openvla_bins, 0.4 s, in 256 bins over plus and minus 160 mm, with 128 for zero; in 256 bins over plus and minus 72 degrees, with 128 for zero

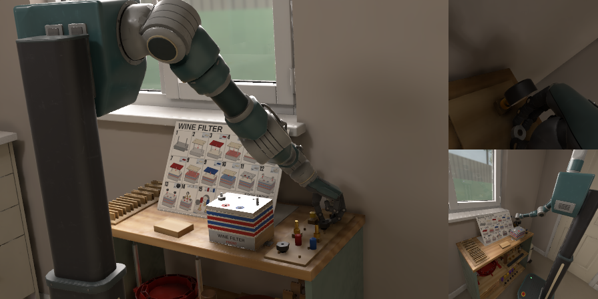R 303 199 1696, 8 96 28, 100 -7 -5, 15, tips 14 29 125, 24 58 125, 6 60 126, -10 40 61, -21 40 56. Base. Camera 701, -7 -96 -27

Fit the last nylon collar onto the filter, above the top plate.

126 106 120 128 128 128 0 128 127 128 128 128 128 128 129 128 128 128 127 128 129 126 128 128 128
